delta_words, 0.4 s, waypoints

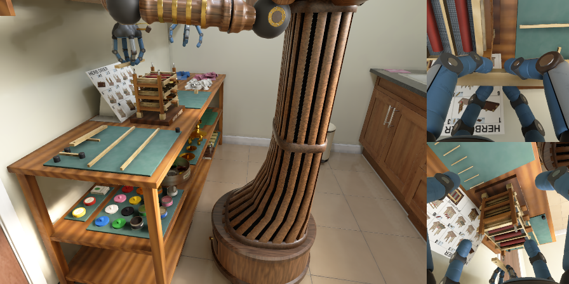R -171 123 1629, -14 97 -22, 18 -19 -97, 140, tips 0 -80 179, 79 0 179, 0 79 179, -79 0 179. L -397 183 1249, 0 100 -1, 55 -1 -83, 32, tips 0 26 178, 25 2 178, -2 -26 177, -26 -2 177. Base. Camera 1302, 0 44 90, 100 0 0

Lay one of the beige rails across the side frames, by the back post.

R right 0 open 1t500500500i500500500m500500500r500500500 L right 19 down 3 away 94 tipaway 0 close 16t499493497i492491496m509509495r510509495 B500500500
